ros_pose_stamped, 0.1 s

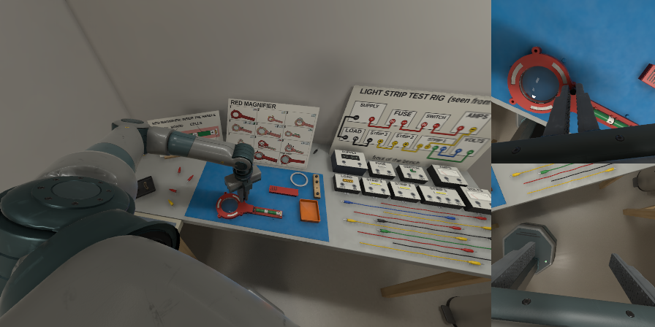R 449 -426 430, 0 0 -100, 0 -100 0, 128. L 452 272 45, 0 0 -100, 87 -49 0, 11. Base. Head 33 50. Camera 119 42 755, 54 35 -77, 55 -84 0
right_pose: {position: {x: 0.4493, y: -0.4264, z: 0.4304}, orientation: {x: -1.000, y: 0.000, z: 0.001, w: 0.001}}
right_gripper: {position: 0.1280}
left_pose: {position: {x: 0.4517, y: 0.2722, z: 0.0450}, orientation: {x: -0.864, y: -0.503, z: 0.001, w: 0.001}}
left_gripper: {position: 0.0106}
base: {forward: 0.0000, left: 0.0000, turn_left: 0.000}
head: {pan: 0.580, tilt: 0.872}

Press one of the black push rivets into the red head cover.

right_pose: {position: {x: 0.4493, y: -0.4265, z: 0.4304}, orientation: {x: -1.000, y: 0.000, z: 0.001, w: 0.001}}
left_pose: {position: {x: 0.4522, y: 0.2728, z: 0.0412}, orientation: {x: -0.864, y: -0.503, z: 0.000, w: 0.000}}
left_gripper: {position: 0.0063}
head: {pan: 0.578, tilt: 0.872}
